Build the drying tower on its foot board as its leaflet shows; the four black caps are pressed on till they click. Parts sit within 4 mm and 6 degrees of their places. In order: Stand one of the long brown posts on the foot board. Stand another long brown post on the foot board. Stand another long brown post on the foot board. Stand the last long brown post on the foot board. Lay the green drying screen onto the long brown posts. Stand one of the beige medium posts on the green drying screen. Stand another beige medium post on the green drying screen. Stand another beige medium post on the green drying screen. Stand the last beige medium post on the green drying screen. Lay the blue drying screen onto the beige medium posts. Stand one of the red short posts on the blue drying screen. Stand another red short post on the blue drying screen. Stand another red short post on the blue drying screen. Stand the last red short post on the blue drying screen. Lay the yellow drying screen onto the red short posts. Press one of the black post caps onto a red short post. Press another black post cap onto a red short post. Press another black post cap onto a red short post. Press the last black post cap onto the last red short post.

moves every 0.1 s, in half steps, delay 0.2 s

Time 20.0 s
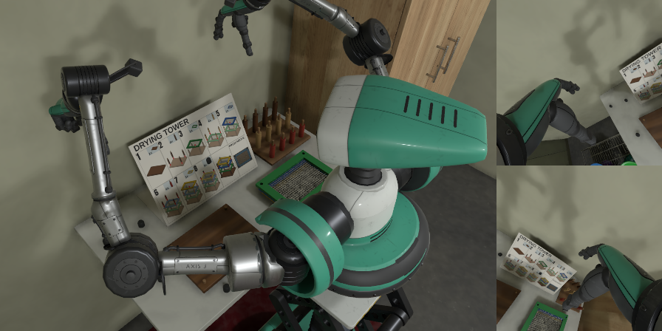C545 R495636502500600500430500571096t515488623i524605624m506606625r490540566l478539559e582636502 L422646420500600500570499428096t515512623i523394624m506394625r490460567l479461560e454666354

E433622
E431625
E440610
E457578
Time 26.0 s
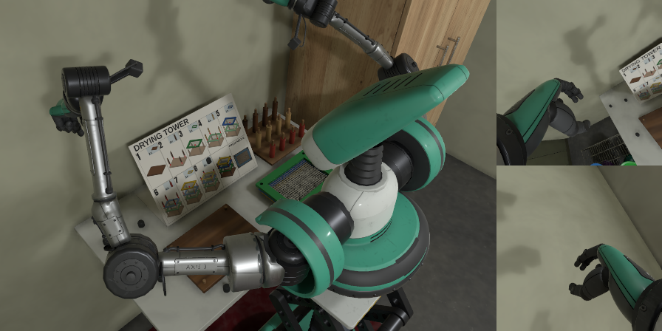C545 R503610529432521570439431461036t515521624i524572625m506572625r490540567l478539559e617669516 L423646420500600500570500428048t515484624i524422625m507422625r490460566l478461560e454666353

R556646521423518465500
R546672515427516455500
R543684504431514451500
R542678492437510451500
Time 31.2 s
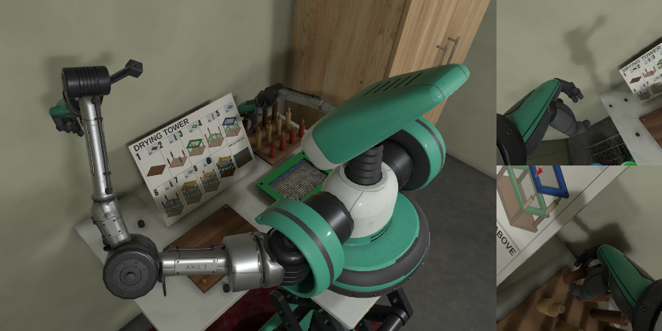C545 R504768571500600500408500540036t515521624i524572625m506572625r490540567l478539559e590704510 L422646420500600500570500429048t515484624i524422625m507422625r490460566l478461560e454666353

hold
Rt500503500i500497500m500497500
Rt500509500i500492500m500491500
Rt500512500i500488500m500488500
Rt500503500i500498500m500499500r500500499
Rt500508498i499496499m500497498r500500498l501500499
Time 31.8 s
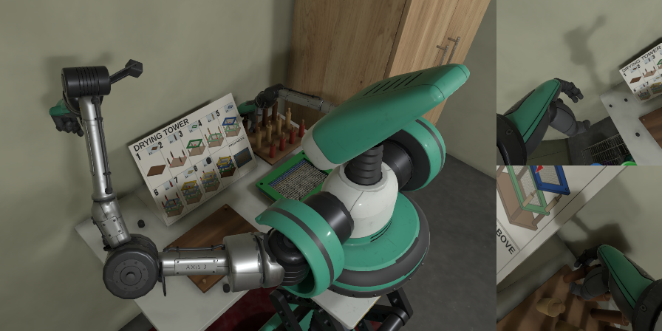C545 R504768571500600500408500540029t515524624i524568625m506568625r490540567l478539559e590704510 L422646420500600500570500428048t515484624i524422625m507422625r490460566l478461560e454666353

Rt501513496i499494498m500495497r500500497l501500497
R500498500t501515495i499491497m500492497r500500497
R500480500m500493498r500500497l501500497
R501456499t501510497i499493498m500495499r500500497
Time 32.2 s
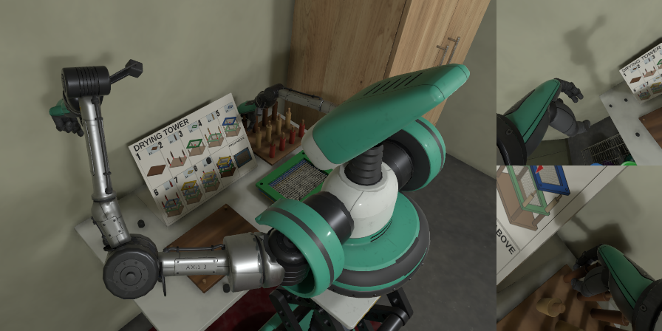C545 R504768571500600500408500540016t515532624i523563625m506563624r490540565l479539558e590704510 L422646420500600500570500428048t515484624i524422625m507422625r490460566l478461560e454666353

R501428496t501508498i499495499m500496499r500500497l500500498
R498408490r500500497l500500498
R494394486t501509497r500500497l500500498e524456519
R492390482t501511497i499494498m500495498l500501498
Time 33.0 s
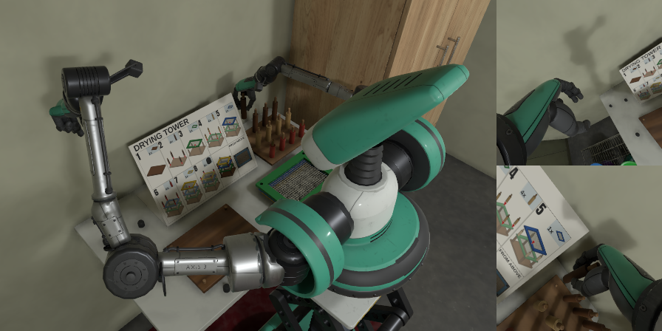C545 R503737567500600501408500540015t515532624i524562625m507562625r490540558l479540552e597693515 L422646420500600500570499428048t515484624i524422625m507422625r490460566l478461560e454666353

R484400461499496499500t501509497i499494498l500501499e492456506
R475416445m500496498r500501499
R464454424500496500500t501509498r500502499
R456494406500494500500t501511497
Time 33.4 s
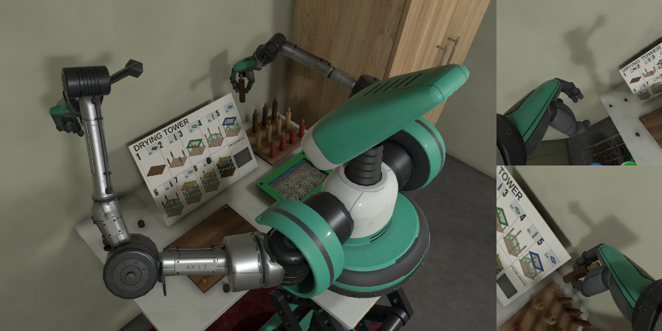C545 R501714562500600501408500538015t515532624i524562625m506561625r490541557l478541551e596685516 L422646420500600500570499428048t515484624i524422625m507422625r490460566l478461560e454666353

R453522397499494499500t501513496i499494498m500495498
R451532399497494500500t502514496i499493498
R453536400499494501500
R454536402500494500500e477510495
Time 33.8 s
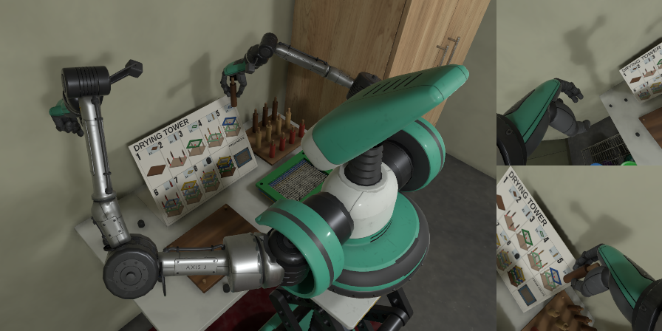C545 R493709543500600501406500535015t515532624i524562625m506561624r490543556l478542551e595685516 L422646420500600500570499428048t515484624i524422625m507422625r490460566l478461560e454666354

R454536402500494500500m500494498e470508494
R453536400500494500500e464510492
R454538399499494499500t500509498i498494498m500496499
R454536399499494499500
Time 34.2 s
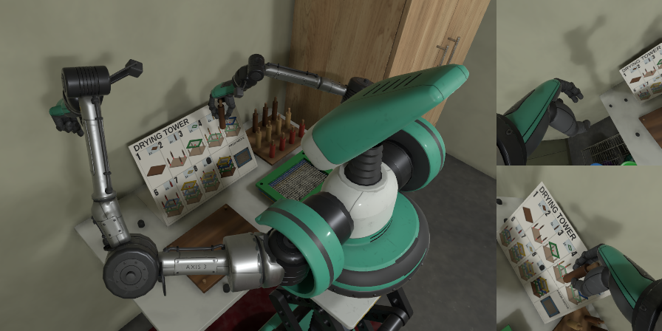C545 R484716523500600501405500531014t516533624i524562625m506561624r490543556l478542551e590688515 L422646420500600500570499428048t515484624i524422625m507422625r490460566l478461560e454666354

R453536400499494501500
R453536400499494501500
R454536402500494500500
R454536402500494500500e442508474
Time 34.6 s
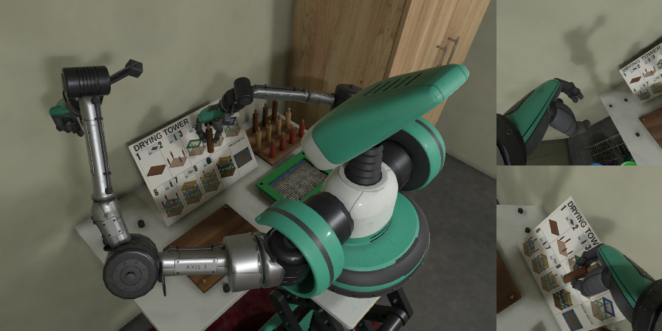C545 R475724501500600500404500527015t515532624i523562625m506561625r490543556l478542551e581692511 L422646420500600500570499428048t515484624i524422625m507422625r490460566l478461560e454666353

R453536400500494500500
R453534400500494500500
R454536399500494500500t501510497i500495499
R454536402499494501500
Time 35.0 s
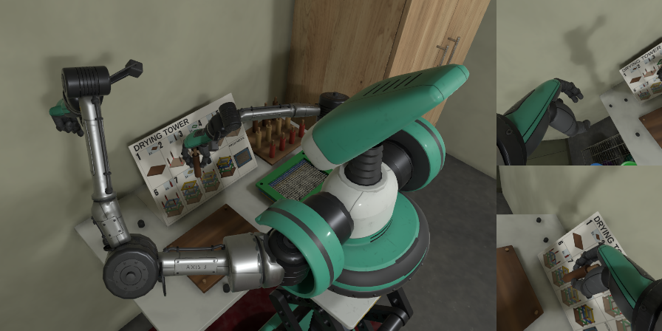C545 R466731480500600500403500523015t515532624i523562625m506561625r490543556l478542551e569695505 L422646420500600500570499428048t515484624i524422625m507422625r490460566l478461560e454666353

R454536402500494503500t501511496i499494498m500496498
R454536402501494501500t501512496i498493498m500495498e441504446
R456534403500494500500t501514495i498492497m500494497e441496443
R459530411t501514496e445480447
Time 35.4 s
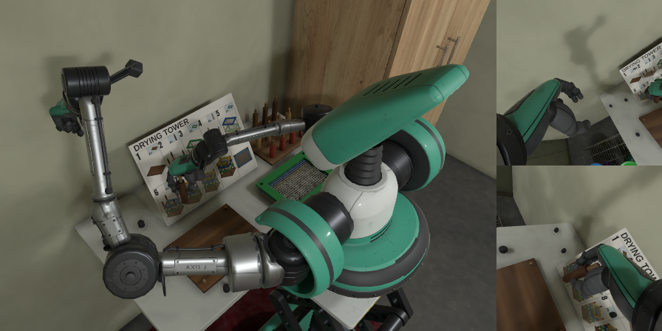C545 R457738459500600500402500519015t515532624i524562625m506561625r490543556l478542551e556699494 L422646420500600500570499428048t515484624i524422625m507422625r490460566l478461560e454666353

R467526427499496501500e457472458
R476520449e467470470
R489512474
R497504492
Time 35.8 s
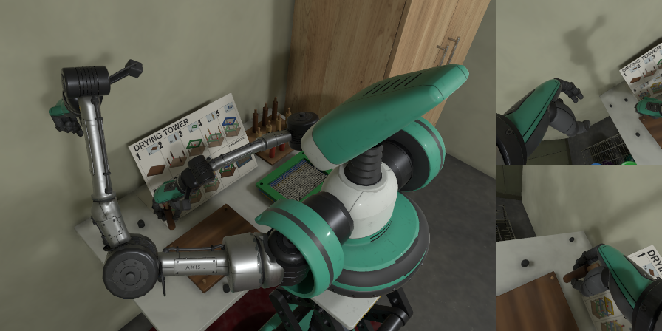C545 R449744440501600500401501515014t515532624i523562625m506561624r490543556l478542551e546696483 L422646420500600500570500428048t515484624i524422625m507422625r490460566l478461560e454666353

Rt501512496i499494498m500496498
Rt501509498i499495499m500497499
R500504500
R501514499501500501500
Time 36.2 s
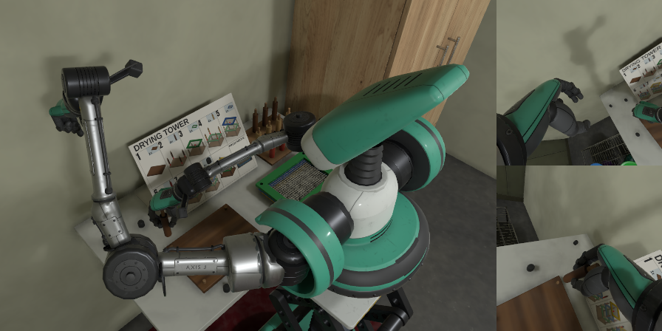C545 R447745437500600500401500515014t515532624i523562625m506561624r490543556l478542551e543694480 L422646420500600500570499428048t515484624i524422625m507422625r490460566l478461560e454666353

R503526500t500509497
R503532500501500501500
R501532501503500503500
R501532499
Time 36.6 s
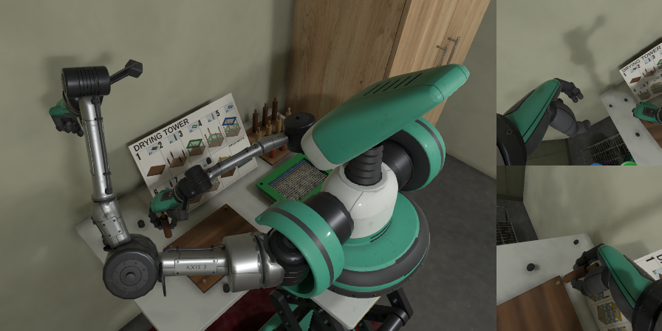C545 R447747437500600500401500515015t515532624i523562626m506561625r490543556l478542551e544696480 L422646420500600500570500428048t515484624i524422625m507422625r490460566l478461560e454666353

R503534500
R503532500500500503500
R501534501502500504500
R501534501
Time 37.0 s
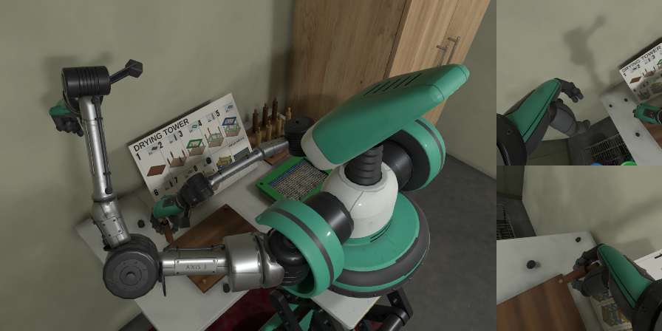C545 R447755437498600502401498515015t515532624i523562626m506561625r490543556l478542551e544699479 L422646420500600500570500428048t515484624i524422625m507422625r490460566l478461560e454666353

R500532500
R501528499e504518493
R501524499e504520493
R500522500e503516494
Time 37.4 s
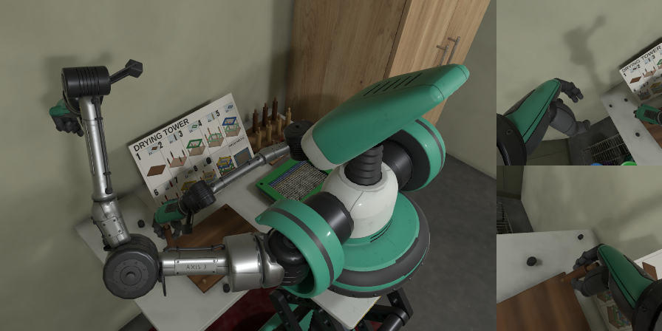C545 R448760437497600502401496514015t515532624i523562626m506561625r490543556l478542551e545702478 L422646420500600500570500428048t515484624i524422625m507422625r490460566l478461560e454666353

R500522500
R500516500
hold
Rt501510497i499494498m500496498
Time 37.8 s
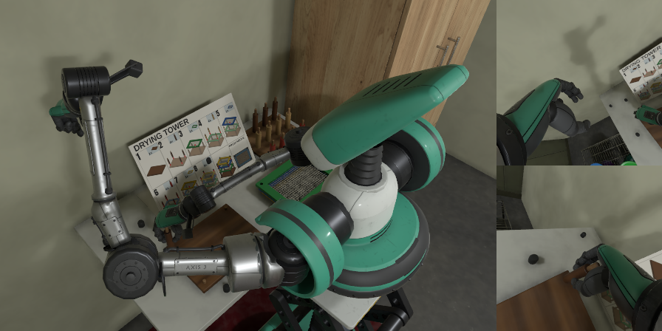C545 R448766437497600502401496514015t515532624i523562626m506561625r490543556l478542551e546706477 L422646420500600500570499428048t515484624i524422625m507422625r490460566l478461560e454666354

Rt501511497i499493498m499495498
Rt501507499i500496499m500497499
R500502500t500502500i500499500m500499500
R500500500t500499500i500501500m501501500
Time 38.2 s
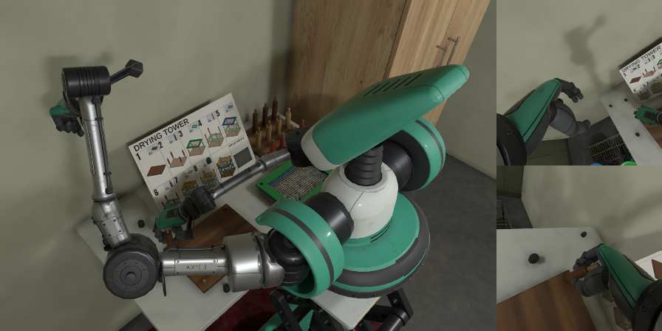C545 R448766437497600502401496514015t515532624i523562625m506561624r490543556l478542551e546706477 L423646420500600500570500428048t515484624i524422625m507422625r490460566l478461560e454666354

Ri499502500m500502500
Rt500499499i499502500m500502500
R500500500t500498500i500503500m500503500
R501496499t500494500i500506500m500506500r500499501l500499501
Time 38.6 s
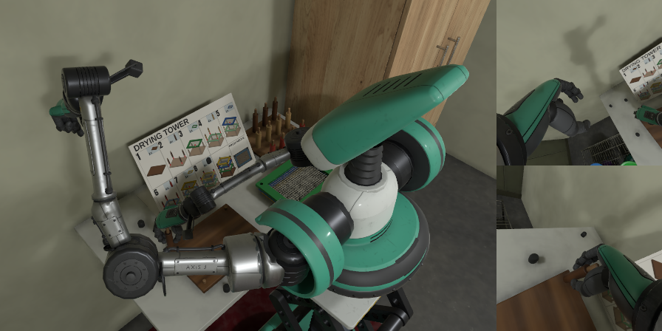C545 R448766437497600502401496514018t515530624i524563626m507563625r490543556l478542551e546706477 L422646420500600500570499428048t515484624i524422625m507422625r490460566l478461560e454666354

R501480499t500492500i500508500m500508500r500499502
R501462499t500494500r500498506l500499504
R500436500r500499504
R502416504l501499506
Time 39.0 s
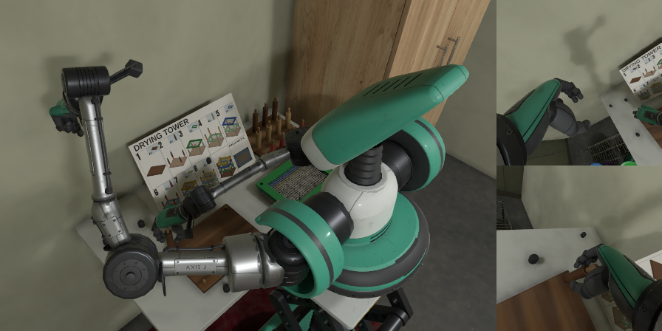C545 R448764437497600502401496515030t515525624i523570626m506569625r490542557l478541551e546705477 L422646420500600500570499428048t515484624i524422625m507422625r490460566l478461560e454666354

R512410522500502500500r500498503l501499504e506456535
R525418544500504500500i501499500r500498503l501499504e518448552
R537442572500508500500r500499503l500500502e534454564
R547464588500510497500l500500501
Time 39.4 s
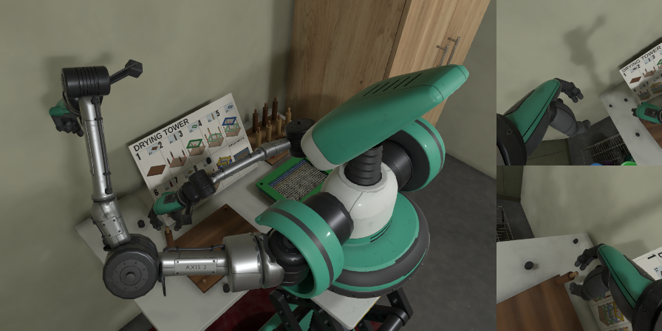C545 R448748439496600502401496515036t515522624i523573626m506572625r490540562l479539557e546699482 L422646420500600500570499428048t515484624i524422625m507422625r490460566l478461560e454666354

R551476598500510497500r500501501
R551478598499510499500r500501501
R551478598499510499500r500501501
R550478597499510499500
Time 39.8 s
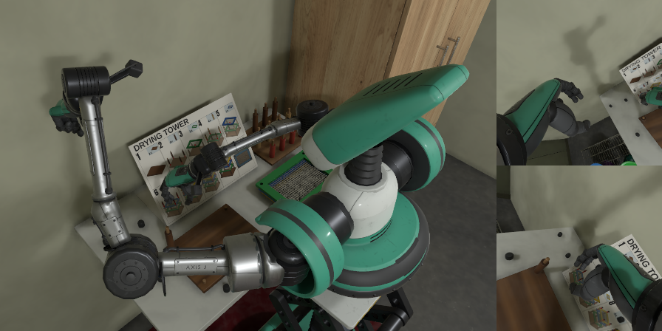C545 R456738456497600503402496521035t515522624i524572626m506572625r490539565l479539559e555693495 L422646420500600500570500428048t515484624i524422625m507422625r490460566l478461560e454666353

R550476597501510499500e563478541
R550476597501512499500e563476538
R550476597499512499500e562478532
R550480597499510499500e562484527
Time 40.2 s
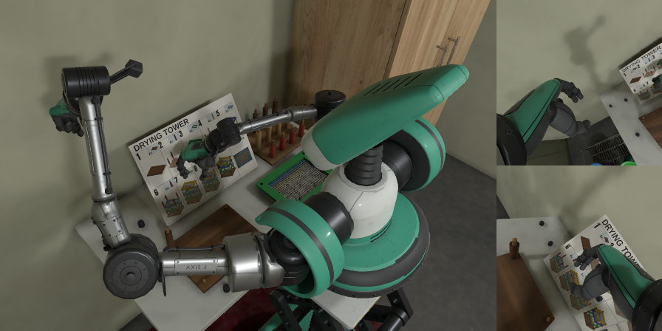C545 R466733477497600502404497528035t515522624i524572626m506572625r490540566l479539559e569691506 L422646420500600500570499428048t515484624i524422625m507422625r490460566l478461560e454666353

R549476598499510499500e561482523
R550478597499510499500e556482519
R550476597500510500500
R550476597501510499500
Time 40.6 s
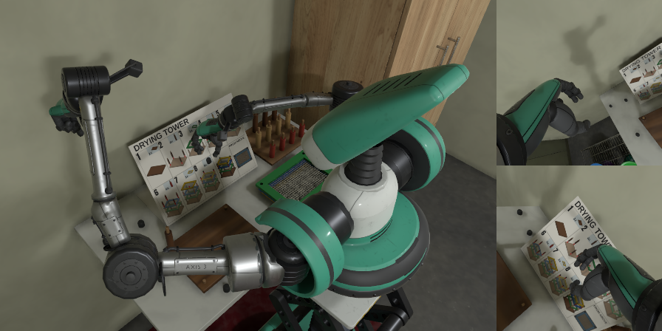C545 R474729495498600502406497535035t515522624i524572626m506572625r490540566l479539559e582688512 L422646420500600500570500428048t515484624i524422625m507422625r490460566l478461560e454666353

R550478597500510497500
R550476597499510499500
R548476595500510500500
R550478597500512500500e534480504
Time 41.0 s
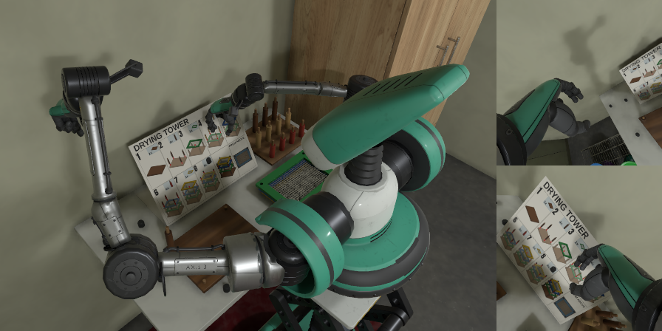C545 R485723519499600502410498543035t515522624i524572626m506572625r490540566l479539559e593686515 L422646420500600500570500428048t515484624i524422625m507422625r490460566l478461560e454666353

R550478597500512500500
R550480597500510500500
R550492597500510500500
R550506597500510500500
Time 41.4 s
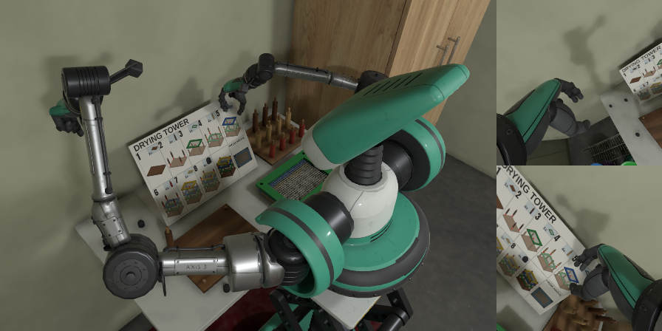C545 R493718537499600501413499549035t515522624i524572626m506572625r490540566l479539559e600683517 L422646420500600500570500428048t515484624i524422625m507422625r490460566l478461560e454666353

R545530593500510500500
R544552586501510499500
R541568580501510499500e501512499
R536576573500508500500e496514499
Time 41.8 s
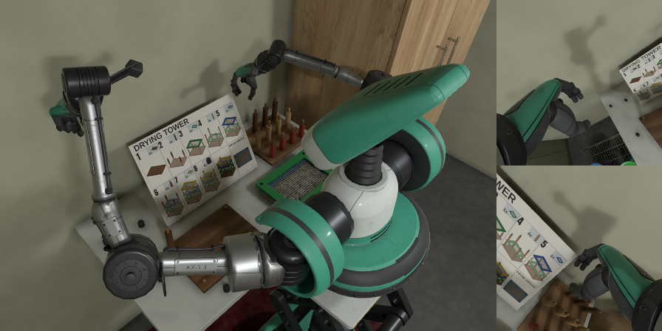C545 R504719560499600500417499556035t515522624i524572626m506572625r490540566l479539559e603683517 L422646420500600500570500428048t515484624i524422625m507422625r490460566l478461560e454666353

R533578565501508501500
R528576555501506501500
R519566539500504500500
R511554521
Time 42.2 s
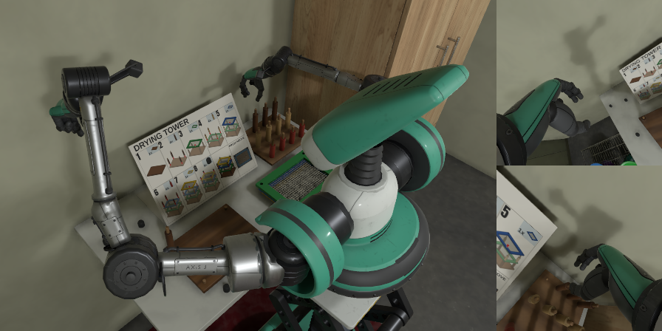C545 R511734576500600500420500560035t515522624i524572626m506572625r490540566l479539559e602687516 L422646420500600500570499428048t515484624i524422625m507422625r490460566l478461560e454666354

R503530506503502500500
R501512501
hold
R501502499500500500500
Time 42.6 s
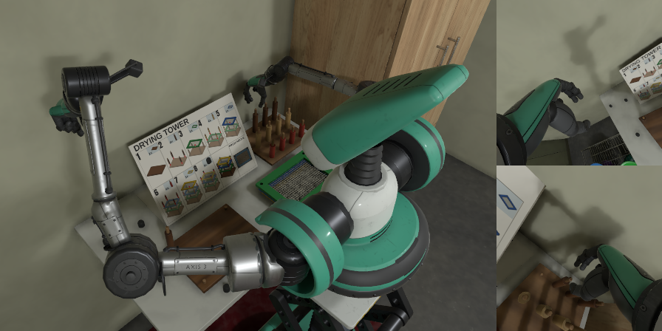C545 R514745581500600500422500562035t515522624i524572626m506572625r490540566l479539559e600691515 L422646420500600500570499428048t515484624i524422625m507422625r490460566l478461560e454666354

R501504499
R504520498
R507538498
R507556498
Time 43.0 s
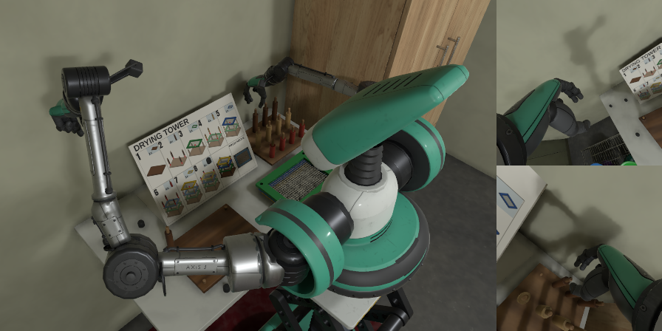C545 R514745581500600501422500562035t515522624i524572626m506572625r490540566l479539559e600691515 L422646420500600500570500428048t515484624i524422625m507422625r490460566l478461560e454666354

R504566498
R501570499
R500566500
R500558500
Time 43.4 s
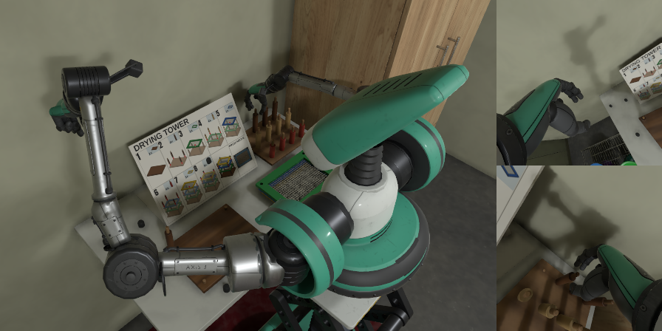C545 R515755581500600500422500562035t515522624i524572626m506572625r490540566l479539559e600695514 L422646420500600500570500428048t515484624i524422625m507422625r490460566l478461560e454666354

R499548499
R500528500
R501512499
hold
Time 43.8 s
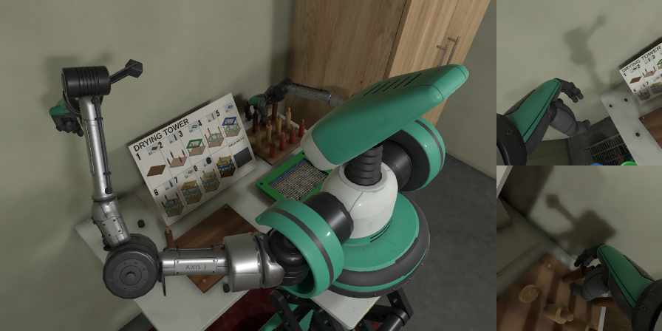C545 R515767581500600500422500562035t515522624i524572626m506572625r490540566l479539559e596700512 L422646420500600500570499428048t515484624i524422625m507422625r490460566l478461560e454666354

hold
Rt500502501i500496500m500498501
Rt500508501i500491500m500493501
Rt500512500i500488500m500488500
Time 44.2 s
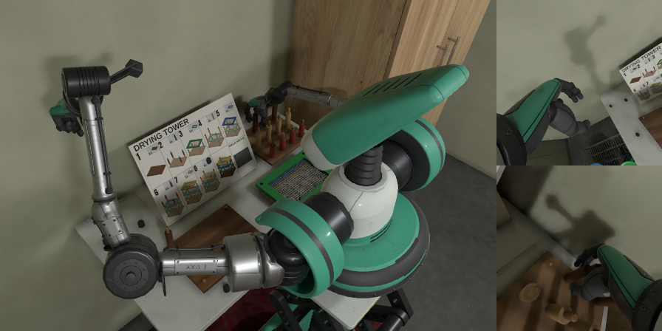C545 R515768581500600500422500562035t515522624i524572626m506572625r490540566l479539559e596700512 L422646420500600500570500428048t515484624i524422625m507422625r490460566l478461560e454666354

Rt500504499i499497499m500497499
Rt501509497i499495498m500496498r500500499l500500499
Rt502514496i499493498m500494498r500500497l501500497
R500498500t502516496i499491498m499492498
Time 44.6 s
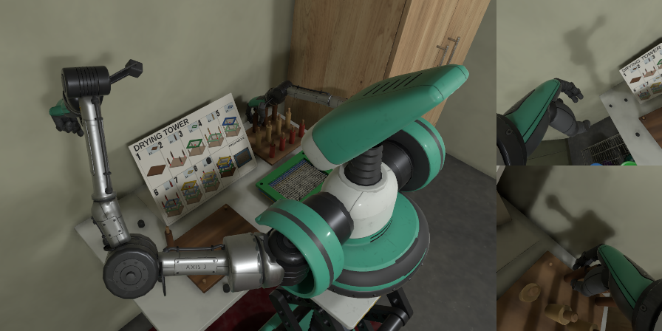C545 R515768581500600500422500562019t515530624i524563625m506564625r490540566l479539559e596700512 L422646420500600500570499428048t515484624i524422625m507422625r490460566l478461560e454666354

R500482500t501514496r500500497l501501497e507482507
R499460499i498491497r500500497
R498434493l500500498
R498420482r499500497l500500498
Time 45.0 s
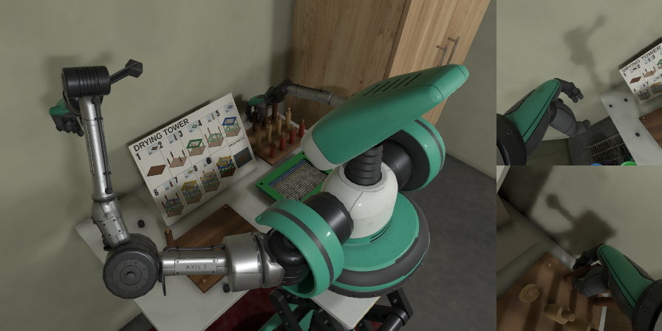C545 R515767581500600501422500562014t515533624i524562625m506562625r491540562l479539556e597699513 L422646420500600500570499428048t515484624i524422625m507422625r490460566l478461560e454666354

R490414461497496500500
R483420439497494500500r500501497l500501498
R480424427499494499500
R478428423500494500500
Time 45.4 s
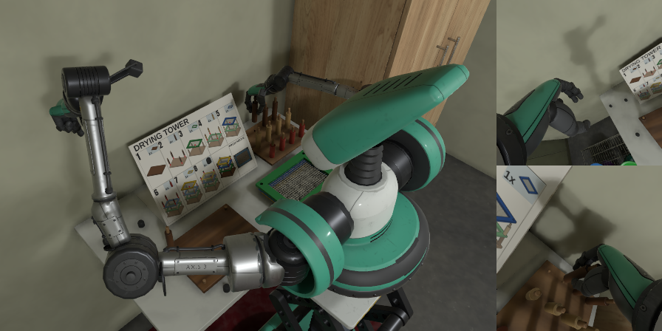C545 R513749575500600500421500561014t515533624i524562625m505562625r490540559l479540553e603693515 L422646420500600500570499428048t515484624i524422625m507422625r490460566l478461560e454666353

R476430419500494500500r499501499l500501499e521470503
R476438416499494499500e513472504
R473454408499492499500e506480503
R471474401499492499500r500501499l500500499
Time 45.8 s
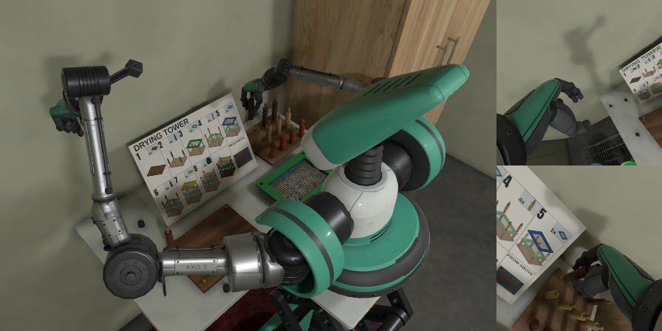C545 R510735561499600501419499558014t515533624i524562625m505562625r490541557l479541552e609688516 L422646420500600500570499428048t515484624i524422625m507422625r490460566l478461560e454666353

R470494397497492500500
R470512397497492500500
R470524397499492499500
R470528400499492499500
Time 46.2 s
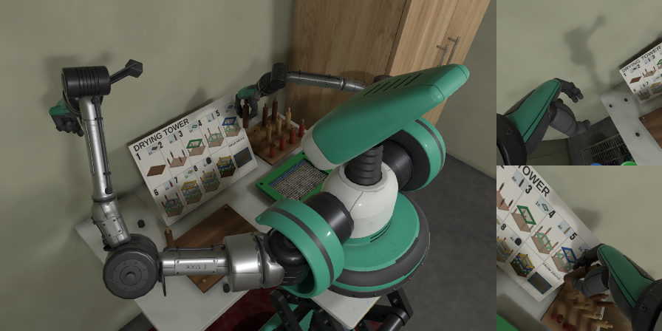C545 R505728541500600501416499554014t515533624i524562625m505562625r490542556l478542551e610686516 L422646420500600500570499428048t515484624i524422625m507422625r490460566l478461560e454666353

R470530400499492499500e475508501
R471530398499492499500
R470528400500492500500
R470530400500492500500
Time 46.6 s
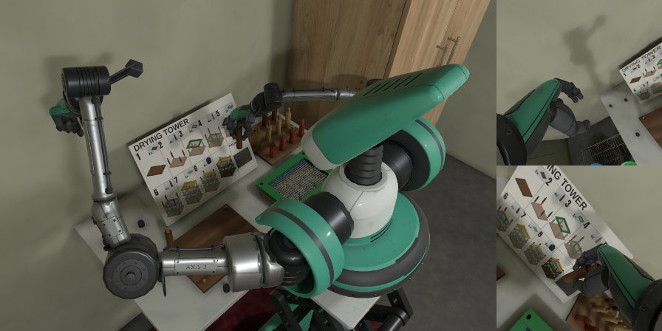C545 R499734517500600500413500549014t515533624i524562625m505562625r490542556l478542551e606689516 L422646420500600500570499428048t515484624i524422625m507422625r490460566l478461560e454666353

R470528400500492500500
R473528399500492500500
R473528405499492501500e449516491
R475526412499494501500e450514490
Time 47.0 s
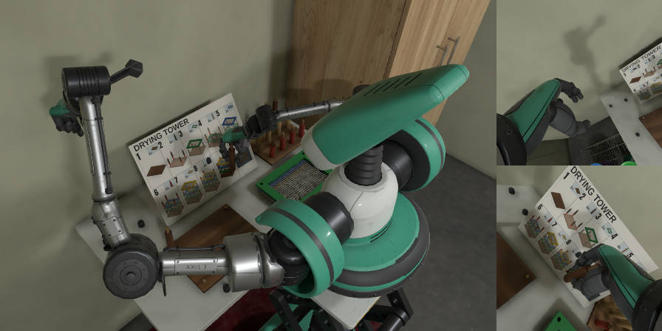C545 R493740496500600500410500544014t515533624i524562625m505562625r490542556l478542551e598693515 L422646420500600500570499428048t515484624i524422625m507422625r490460566l478461560e454666353

R478520429500496500500
R485516448500496500500
R493510472
hold
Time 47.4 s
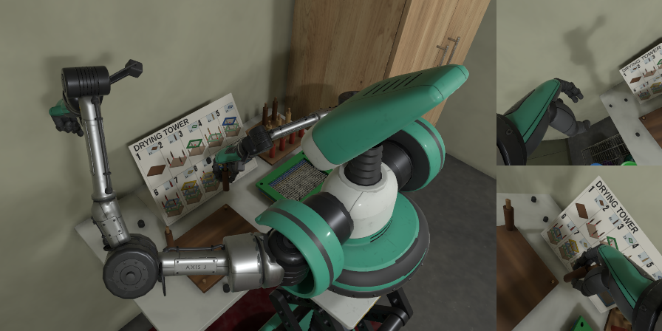C545 R489744479500600500409500540014t515533624i524562625m505562625r490542556l478542551e588697512 L422646420500600500570500428048t515484624i524422625m507422625r490460566l478461560e454666354

hold
hold
R500514500
R501528499
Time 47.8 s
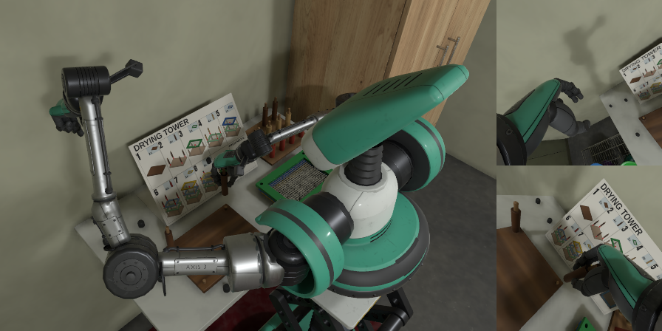C545 R488745477500600500408500540014t515533624i524562625m505562625r490542556l478542551e586699511 L422646420500600500570500428048t515484624i524422625m507422625r490460566l478461560e454666354

R501534499503500500500
R501534499t500513496m501494497r500501500
R500534500
R503534500501500501500
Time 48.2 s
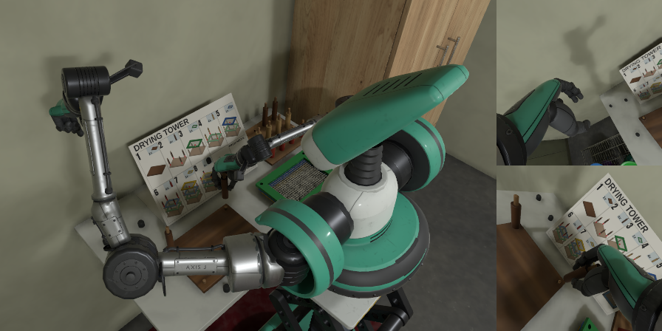C545 R488750477500600501408499540014t515533624i524562625m505562625r490542556l478542551e586700510 L422646420500600500570499428048t515484624i524422625m507422625r490460566l478461560e454666354

R503534500
R503534500503500500500
R500532500e497502497
R500532500
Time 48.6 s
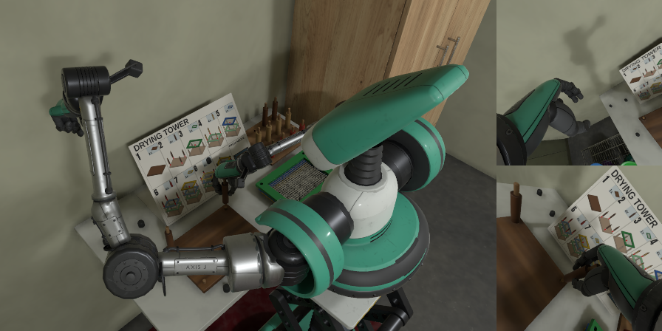C545 R489757477499600502408499540014t514533624i524561625m507562625r490543556l478542551e587704509 L422646420500600500570500428048t515484624i524422625m507422625r490460566l478461560e454666354

R500528500
R501526499t503513496
R501524499
R501524499
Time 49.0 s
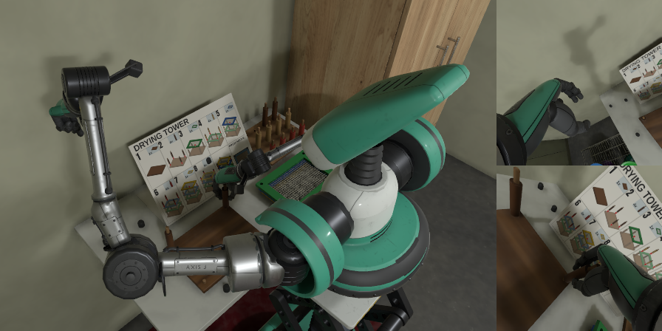C545 R489763477500600503408499540014t514533624i524561625m507562625r490543556l478542551e586705508 L422646420500600500570500428048t515484624i524422625m507422625r490460566l478461560e454666353

hold
R500506500
hold
hold
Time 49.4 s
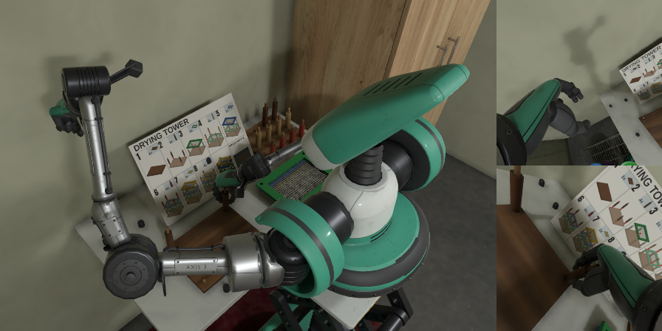C545 R489766477500600503408499539014t514532624i524561625m507562624r490543556l478542551e586707507 L422646420500600500570499428048t515484624i524422625m507422625r490460566l478461560e454666353

R500500500t501507498i499495499m500497499
R500498500t500501500i500499500m500499500
Rt500499500i500501500m500501500
Rt500499500i500502500m500502500
R501500501t500498500i500502500m500503500
